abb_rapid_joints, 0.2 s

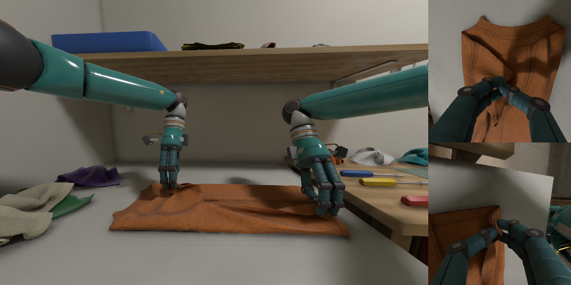R joints 95 58 -74 82 110 -103 -132, 455 -223 804, -54 0 -84, -84 3 54, 0, tips 0 -10 144, 12 2 145, -12 2 146. L joints 105 40 -76 63 -77 98 44, 549 116 813, -34 0 -94, 94 -2 -34, 0, tips 0 7 145, 12 -1 147, -12 -2 146. Torso joints 392. Base. Head 0 9. Camera 190 0 977, 99 0 -15, 0 -100 0
T_ROB_R: MoveAbsJ [95.2,58.2,-74.2,82.0,109.6,-103.1,-132.4], vmax, fine, tool0;
T_ROB_R: g_MoveTo 0.0;
T_ROB_R: Set_thumb [0.0,-9.8,143.9];
T_ROB_R: Set_index [11.5,2.5,145.5];
T_ROB_R: Set_middle [-11.5,1.8,146.2];
T_ROB_L: MoveAbsJ [105.1,40.2,-76.4,62.5,-77.0,97.7,44.3], vmax, fine, tool0;
T_ROB_L: g_MoveTo 0.0;
T_ROB_L: Set_thumb [0.0,7.5,145.0];
T_ROB_L: Set_index [11.5,-0.6,146.7];
T_ROB_L: Set_middle [-11.5,-2.3,146.3];
Set_torso [392.3];
Set_base [0.0,0.0,0.0];
Set_head [0.0,8.6];

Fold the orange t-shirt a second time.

T_ROB_R: MoveAbsJ [95.2,57.8,-74.3,81.3,109.7,-103.4,-132.7], vmax, fine, tool0;
T_ROB_R: Set_thumb [0.0,19.9,125.1];
T_ROB_R: Set_index [11.5,-21.4,131.4];
T_ROB_R: Set_middle [-11.5,-23.3,130.6];
T_ROB_L: MoveAbsJ [105.0,39.8,-76.5,61.6,-77.1,97.6,43.8], vmax, fine, tool0;
T_ROB_L: Set_thumb [0.0,-24.7,122.8];
T_ROB_L: Set_index [11.5,25.3,130.1];
T_ROB_L: Set_middle [-11.5,22.8,130.2];
Set_base [-0.2,0.0,0.0];
